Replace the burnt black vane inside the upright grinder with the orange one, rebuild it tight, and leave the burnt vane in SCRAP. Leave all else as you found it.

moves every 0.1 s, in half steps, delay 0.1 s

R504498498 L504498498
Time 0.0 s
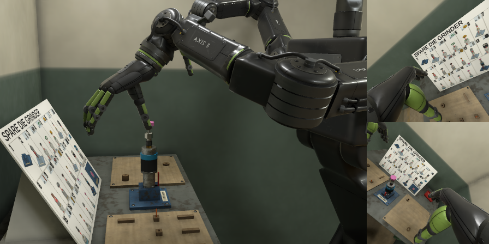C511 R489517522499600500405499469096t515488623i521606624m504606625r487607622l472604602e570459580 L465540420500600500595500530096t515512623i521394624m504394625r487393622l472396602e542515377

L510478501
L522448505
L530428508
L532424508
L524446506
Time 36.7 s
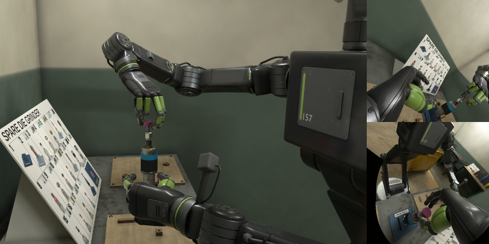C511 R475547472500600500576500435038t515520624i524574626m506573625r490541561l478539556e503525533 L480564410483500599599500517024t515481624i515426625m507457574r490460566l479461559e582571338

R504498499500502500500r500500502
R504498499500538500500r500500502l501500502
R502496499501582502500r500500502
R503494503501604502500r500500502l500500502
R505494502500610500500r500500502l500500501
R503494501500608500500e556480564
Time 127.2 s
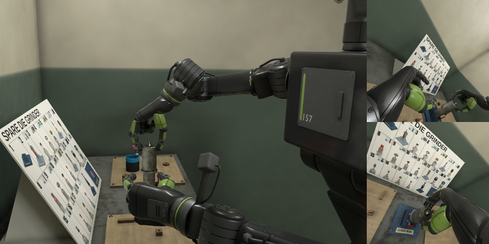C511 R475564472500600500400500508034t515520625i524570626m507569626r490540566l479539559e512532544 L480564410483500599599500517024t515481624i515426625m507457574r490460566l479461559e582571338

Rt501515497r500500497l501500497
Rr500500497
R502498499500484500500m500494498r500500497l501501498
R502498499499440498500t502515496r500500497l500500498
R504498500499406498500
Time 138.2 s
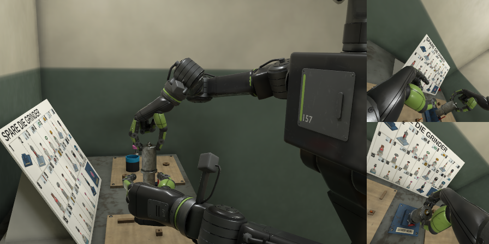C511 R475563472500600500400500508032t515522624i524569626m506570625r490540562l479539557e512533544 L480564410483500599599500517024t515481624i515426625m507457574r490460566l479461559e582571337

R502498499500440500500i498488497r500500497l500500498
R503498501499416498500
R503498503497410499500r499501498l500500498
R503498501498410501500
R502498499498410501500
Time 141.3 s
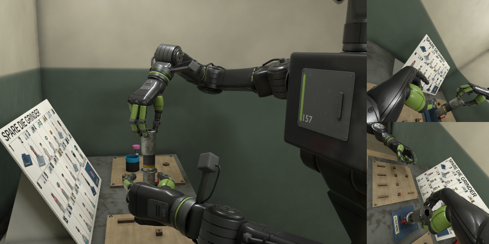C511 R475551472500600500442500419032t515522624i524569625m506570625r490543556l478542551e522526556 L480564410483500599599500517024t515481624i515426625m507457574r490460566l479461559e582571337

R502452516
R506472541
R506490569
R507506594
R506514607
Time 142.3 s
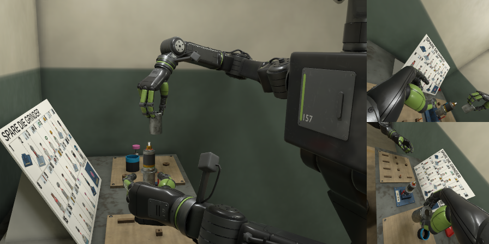C511 R477548510500600500442500419032t514523624i524569625m507570625r490543556l478542551e550513571 L480564410483500599599500517024t515481624i515426625m507457574r490460566l479461559e582571338

R505572556
R504588543
R504594533
R505592524
R505576517
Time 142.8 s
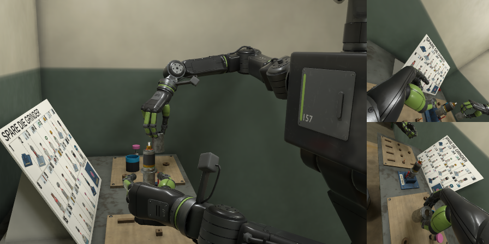C511 R477570525500600500442500419032t514523624i524569625m507570625r490543556l478542551e558509572 L480564410483500599599500517024t515481624i515426625m507457574r490460566l479461559e582571338

R505554507
R504530500
hold
hold
hold
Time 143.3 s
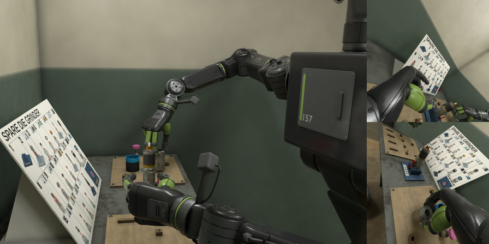C511 R477583527500600500442500419032t514523624i524569625m507570625r490543556l478542551e556511572 L480564410483500599599500517024t515481624i515426625m507457574r490460566l479461559e582571338

hold
hold
R499496498t503522495
hold
hold
R504496499
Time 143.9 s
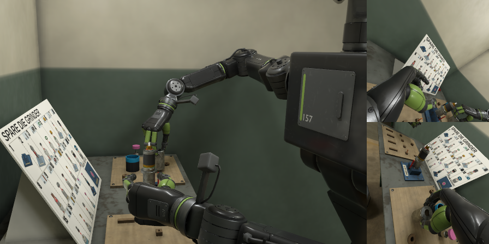C511 R477583527500600500441500419032t514522624i524568625m507570625r490543556l478542551e556511572 L480564410483500599599500517024t515481624i515426625m507457574r490460566l479461559e582571338

R504498499
R504500499
R502504499
R502504499
R502504499
R503504497
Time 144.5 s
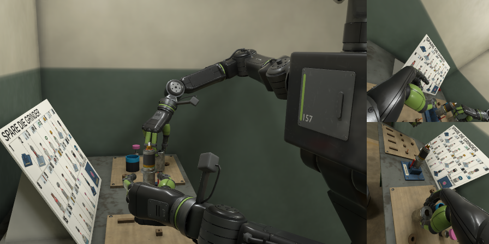C511 R477584527500600500441500419032t514522625i524568625m507570625r490543556l478542551e555511572 L480564410483500599599500517024t515481624i515426625m507457574r490460566l479461559e582571338

R503502497
R502496499
hold
hold
hold
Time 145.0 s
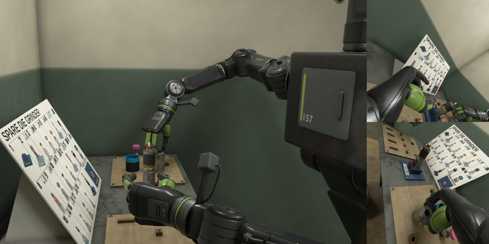C511 R477585527500600500441500419032t515522625i524568625m507570625r490543556l478542551e555511572 L480564410483500599599500517024t515481624i515426625m507457574r490460566l479461559e582571338

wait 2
R504496499
Rt502517496i499492498m499492497
Rt501506499i500497499m500497499
Rt500499500i500501500m500501500
Rt500497500i500503500m501503500
Rt500495500i500505500m500505500
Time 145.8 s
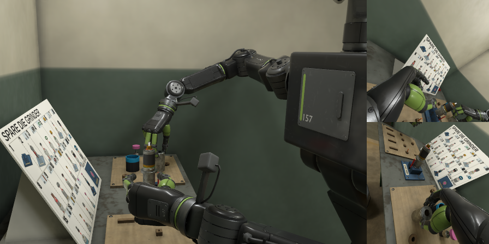C511 R477585527500600500442500419034t515521625i524569625m507570625r490543556l478542551e555511572 L480564410483500599599500517024t515481624i515426625m507457574r490460566l479461559e582571338

Rt500489500i499513500m500512500r500500503l501498504
Rt500492500i500510500m499509500r500499503l500499503
Rt500496500r500498507l501498506
Ri500501500r500499504l500499503
Rt500501500l500500503
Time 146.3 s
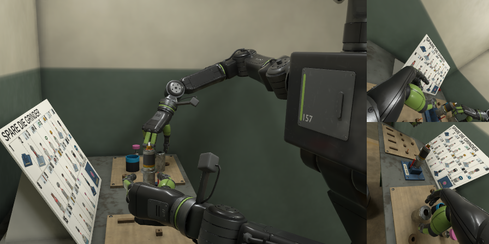C511 R477584527500600500442500419055t515511625i524582626m506582626r490541560l478540554e555511572 L480564410483500599599500517024t515481624i515426625m507457574r490460566l479461559e582571338

Rm500499500r500500502l500500502
hold
Rr500500502
Rr500500502l501500501
hold
R502492499l500500501
R502462499
R503430497
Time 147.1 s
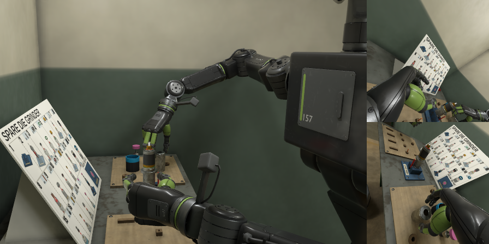C511 R477584527500600500442500419054t515512625i524582626m506581626r490541565l479540559e555511572 L480564410483500599599500517024t515481624i515426625m507457574r490460566l479461559e582571338

R504416488
R502418473r500499501
R503422454
R503428438t500504500i500496500m500497500
R503440426t500506499i500497499m500497499r500500499
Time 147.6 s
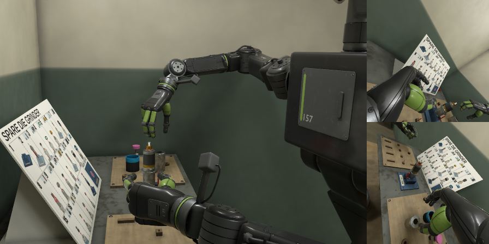C511 R477564521500600500442500419054t515512625i524582626m506581626r490540566l478540559e558509572 L480564410483500599599500517024t515481624i515426625m507457574r490460566l479461559e582571338

R502452419t500503500i500497500m500497500r499500500
R502470413t500506499i500497500m500496499r500500499
R499486406t500499500i500499500m500499500r500501500
R497496402m500501500
R497502400498498501500i500501500r500500501
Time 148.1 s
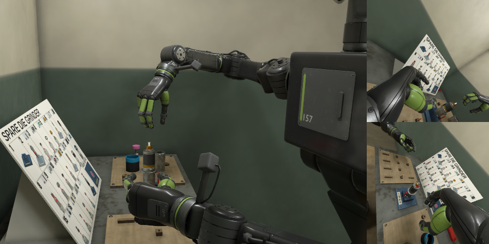C511 R477553499500600501442501419043t515518624i524577625m506576625r490540566l478540559e544516569 L480564410483500599599500517024t515481624i515426625m507457574r490460566l479461559e582571338

R497504400
R496506405
R498520430e448528461
R501532461e477514481
R505522485
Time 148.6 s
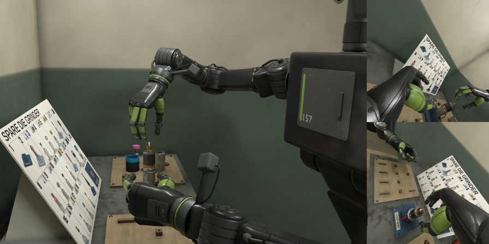C511 R475556474500600500442500418047t515516624i524578625m506578625r490540566l478540559e525527558 L480564410483500599599500517024t515481624i515426625m507457574r490460566l479461559e582571338

R505508496
hold
hold
hold
hold
R502516499t500503500i500499500m500499500r500500499
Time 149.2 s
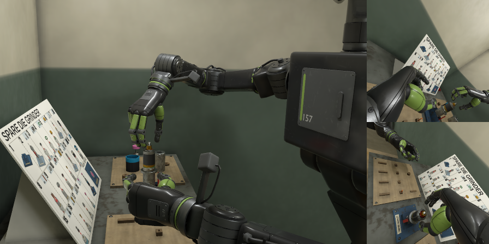C511 R475559472500600500442500418047t515516624i524578625m506578625r490540566l478540559e524528557 L480564410483500599599500517024t515481624i515426625m507457574r490460566l479461559e582571338

R502534499t501508500i500496500m500497500r500500498l501500499
R504540500t500501500i500499500m500499500r499500500l501500500
R504536500t500498500r500500501
R504522499r500500501
Ri500501500
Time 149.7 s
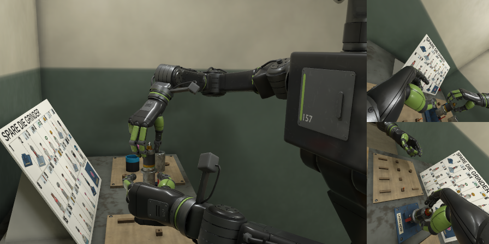C511 R475568472500600500442500418042t515519624i524576625m506576625r490540566l479540559e525530558 L480564410483500599599500517024t515481624i515426625m507457574r490460566l479461559e582571338

hold
Rt500505500i500495500m500495500
Ri500495500
Rt500505500i500495500
Rt500504500i500495500m500496500
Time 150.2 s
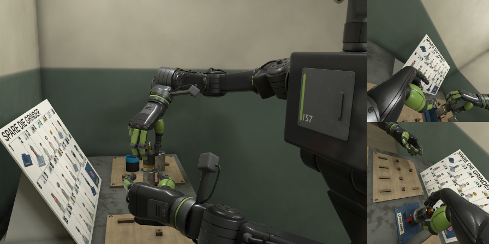C511 R475569472500600500442500418036t515521624i524572625m506572625r490540566l479540559e525530558 L480564410483500599599500517024t515481624i515426625m507457574r490460566l479461559e582571338

Rt500504500i500495500m500496500
Rt500504500i500495500m500496500
Rt500504500i500495500m500496500
Rt500499500i500498500m501500500
Rt500505499i500498499m500498499r500500499
Rt501511497i499496498m500496498r500500497l500500498
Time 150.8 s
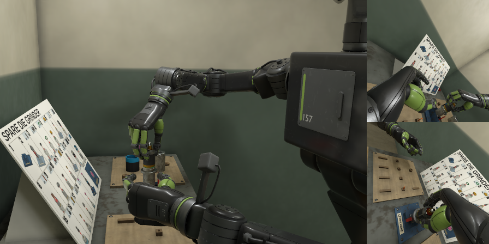C511 R475569472500600500442500418028t515524625i524566626m506568625r490540566l479540559e525530558 L480564410483500599599500517024t515481624i515426625m507457574r490460566l479461559e582571338

Rt501516496i499494498m499494498
Rm500494498r500500497l500500497
Ri499493499r500500497
Rt501513497r500500497l501501498
Ri499493498r500500497l501501498
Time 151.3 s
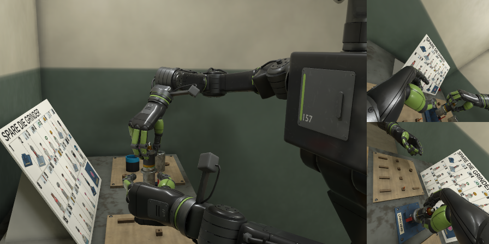C511 R475569472500600500442500418026t515526624i524566625m506568625r490540562l479540556e525530558 L480564410483500599599500517024t515481624i515426625m507457574r490460566l479461559e582571338

hold
Rr500501497l500500498
hold
Rr500501498l500500498
R502496499
R502488499
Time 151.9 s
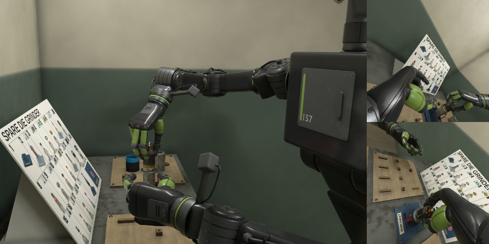C511 R475569472500600500442500418026t515526624i524566625m506568625r490541558l479541552e525530558 L480564410483500599599500517024t515481624i515426625m507457574r490460566l479461559e582571338

R502478499r499501499l500501499
R504476499
R504476499
R502474499r500501499
R502474499
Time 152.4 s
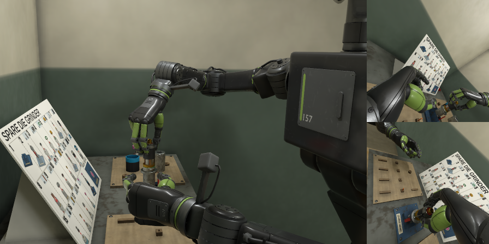C511 R475564472500600500442500418026t515526624i524566625m506568625r490542557l478542551e525529558 L480564410483500599599500517024t515481624i515426625m507457574r490460566l479461559e582571338

R502474499
R501470497
R503460497
R503450501
R502452510
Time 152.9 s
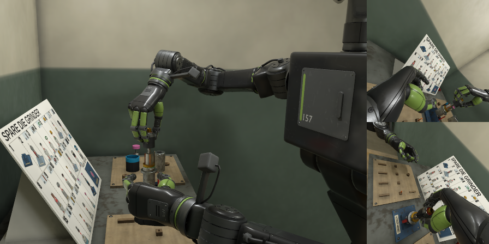C511 R475556472500600500442500418026t515526624i524566625m506568625r490542556l478542551e523528556 L480564410483500599599500517024t515481624i515426625m507457574r490460566l479461559e582571338

R502464521
R500488543
R499508563
R499518572
R498520570
